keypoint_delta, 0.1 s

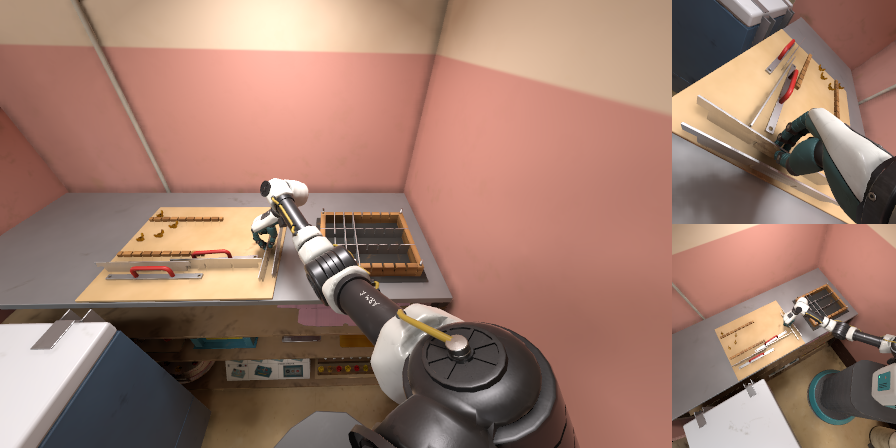R -221 579 584, 0 100 0, -100 0 -3, 0, tips 15 39 124, 24 54 125, 6 54 125, -10 40 62, -21 40 56. Base. Head -45 38. Camera 630, 1 64 77, 100 -2 0

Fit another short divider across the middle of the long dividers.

R500500500t501505498i499496499m500498499r500500498l500500498 B500500500
